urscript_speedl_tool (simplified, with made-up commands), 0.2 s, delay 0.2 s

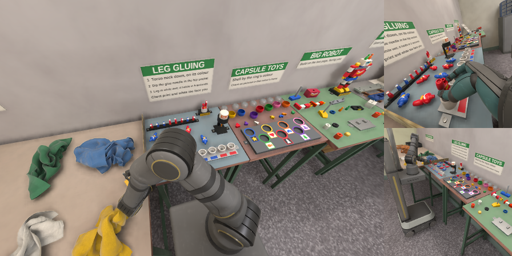R -145 583 330, -22 41 88, 96 -4 26, 10, tips 13 23 104, 13 55 105, 6 38 53. Base. Head -15 48. Camera 1442, 0 74 67, 100 0 0

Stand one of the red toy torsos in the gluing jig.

speedl(in_tool([-0.012, 0.000, 0.006, 0.03, 0.01, 0.06]), a=5)
rq_move(255)
set_thumb([0.000, 0.000, 0.000])
set_index([0.000, 0.000, 0.000])
set_middle([0.000, -0.005, 0.005])
set_base([0.000, 0.000, 0.00])
set_head([0.00, 0.00])
